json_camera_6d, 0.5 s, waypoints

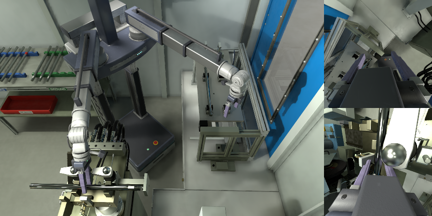R -319 333 964, 3 95 31, 6 -31 95, 42. L 370 13 1214, 6 61 79, -73 56 -38, 80. Camera 1315, -6 -61 -79
{"right": {"position": [-0.319, 0.333, 0.964], "rotation": [-0.998, 0.010, 0.066, 0.060, -0.310, 0.949], "gripper": 0.042}, "left": {"position": [0.370, 0.013, 1.214], "rotation": [0.678, 0.555, -0.482, -0.733, 0.562, -0.384], "gripper": 0.080}}

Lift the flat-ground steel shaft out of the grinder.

{"right": {"position": [-0.319, 0.339, 0.967], "rotation": [-0.998, 0.012, 0.069, 0.060, -0.355, 0.933], "gripper": 0.002}, "left": {"position": [0.370, 0.012, 1.214], "rotation": [0.678, 0.554, -0.483, -0.733, 0.562, -0.384], "gripper": 0.080}}
